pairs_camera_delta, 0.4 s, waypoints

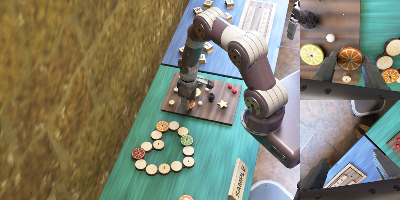R 601 -278 1649, 7 66 75, -83 46 -33, 94. L 162 10 1719, 8 66 75, -51 67 -54, 54. Base. Camera 1376, -7 -66 -75

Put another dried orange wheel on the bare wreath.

R: position x=+0 y=+0 z=-1 rotation rx=+0.1 ry=+0.0 rz=+0.0 | L: position x=-56 y=+100 z=-96 rotation rx=+0.9 ry=+5.9 rz=+6.6 grip=-2 | base forward=+0 left=+0 turn_left=+0.0
